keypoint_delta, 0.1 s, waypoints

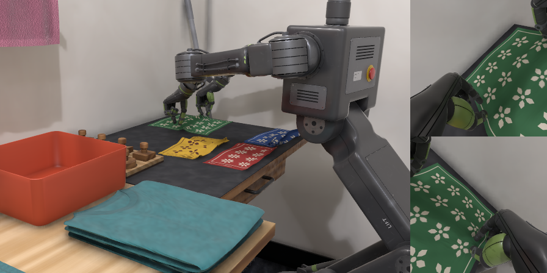R 8 411 1835, 1 100 -2, -93 1 38, 2, tips 15 34 124, 16 59 125, 7 44 71, -10 40 63, -22 40 57. L -99 409 1666, 1 100 0, 77 0 -64, 5, tips 15 -33 125, 16 -61 125, 7 -44 73, -10 -40 66, -21 -39 60. Base. Camera 1201, 1 27 96, 100 -2 0

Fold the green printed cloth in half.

R499501500505499498497499502t500498500i500502500m500500501r500500501l500500501 L500501500496499503503499498t500500500i500500500m500500502r500499499l500500500 B499500500
